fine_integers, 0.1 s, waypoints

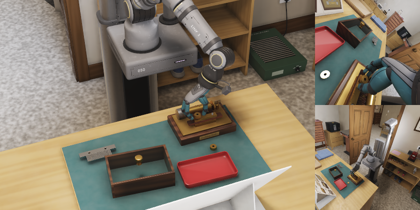R 522 38 97, 4 15 -99, -21 -97 -16, 29, tips 12 18 104, 21 60 105, 6 60 105. Base. Camera 1693 -472 1221, -73 23 -65, 33 94 -3
52155,3811,9702,-29687,3188,-379,2894,1235,1850,10429,2054,5960,10535,557,6049,10520,0,0,0

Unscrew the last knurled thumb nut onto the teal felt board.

52066,3932,9586,-27553,12097,-865,1857,1235,2350,10429,1954,5460,10535,557,5549,10520,-6,33,1
